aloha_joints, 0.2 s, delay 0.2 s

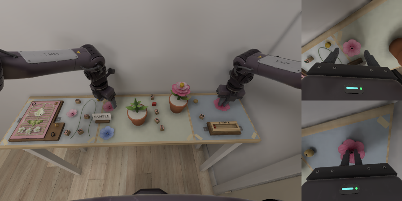R joints 92 42 -123 59 -62 17 119, 576 -397 22, 0 0 -100, -14 -99 0, 14. L joints 98 26 -125 72 -61 16 104, 579 210 48, 0 -1 -100, -56 -83 0, 81. Torso joints 727. Base. Camera 133 -3 631, 61 -1 -79, -2 -100 0
[1.714, 0.462, -2.188, 1.256, -1.064, 0.285, 1.813, 0.73, 1.599, 0.729, -2.143, 1.021, -1.090, 0.299, 2.069, 0.12, 0.727, 0.000, 0.000, 0.000]

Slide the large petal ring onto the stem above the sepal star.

[1.715, 0.464, -2.188, 1.260, -1.064, 0.283, 1.813, 0.73, 1.755, 0.799, -2.115, 1.188, -1.227, 0.273, 2.012, 0.11, 0.727, 0.000, 0.000, 0.000]
